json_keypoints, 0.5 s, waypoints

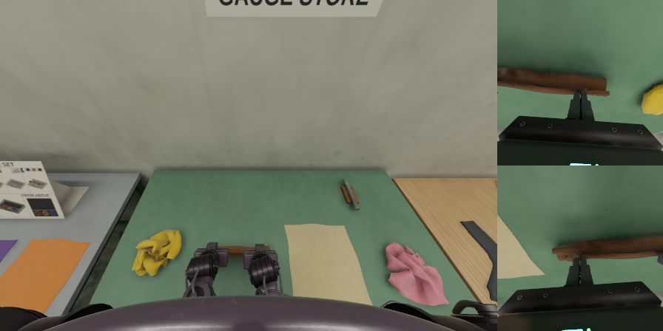R 304 -39 938, 45 0 -89, 0 100 0, 2. L 311 125 937, 45 0 -89, 1 100 0, 1. Base. Head 0 49. Camera 130 0 1653, 66 0 -75, 0 -100 0
{"right": {"points": [249.5, -39.6, 1045.1, 304.0, -50.1, 938.2, 303.9, -28.5, 938.2]}, "left": {"points": [256.5, 125.3, 1043.6, 311.1, 135.6, 936.7, 310.9, 114.3, 936.7]}, "base": [0.0, 0.0, 0.000], "head": [-0.002, 0.849]}

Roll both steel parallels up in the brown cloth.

{"right": {"points": [244.2, -39.7, 1034.4, 298.6, -49.5, 927.4, 298.5, -29.5, 927.4]}, "left": {"points": [251.2, 125.0, 1036.0, 305.7, 134.8, 929.0, 305.6, 114.8, 929.0]}, "head": [-0.004, 0.847]}
